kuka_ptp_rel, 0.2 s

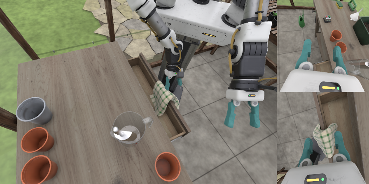R joints 26 69 48 130 -141 35 -93, 367 15 959, 33 33 -89, 71 -71 0, 60. L joints -47 37 -47 117 -153 11 -170, 574 203 1162, 75 31 -58, 37 -93 0, 59. Torso joints 830. Camera 801 -39 1511, -50 -15 -85, -36 93 5

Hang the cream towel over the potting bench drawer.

R: PTP_REL {A1 0.54, A2 0.13, A3 0.19, A4 0.17, A5 -0.72, A6 -0.10, A7 0.25}
